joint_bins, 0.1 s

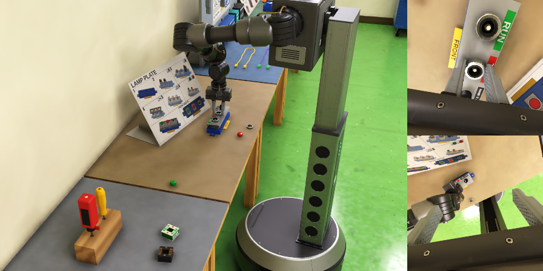R joints 149 1 -132 106 -35 48 -155, 451 -50 502, 0 0 -100, -14 -99 0, 110. L joints 81 6 -126 108 -57 -19 -71, 373 95 63, 0 1 -100, 98 18 0, 29. Torso joints 887. Base. Camera -379 1968 1166, 35 -78 -52, -92 -40 0

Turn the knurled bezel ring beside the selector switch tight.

128 128 128 128 128 128 128 255 129 127 126 128 130 128 87 0 128 128 128 128
